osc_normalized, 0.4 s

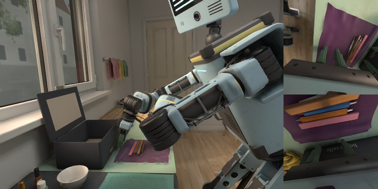R 556 -8 39, 34 -1 -94, 0 100 -1, 64. L 349 9 39, 29 0 -96, 96 -1 29, 25. Base. Camera 332 792 389, 13 -98 -14, -99 -13 -5

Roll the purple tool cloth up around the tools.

[-0.034, -0.301, 0.080, -0.004, 0.056, 0.001, 0.18, 0.101, 0.200, 0.097, -0.007, 0.142, 0.000, 0.27, 0.000, 0.000, 0.000]
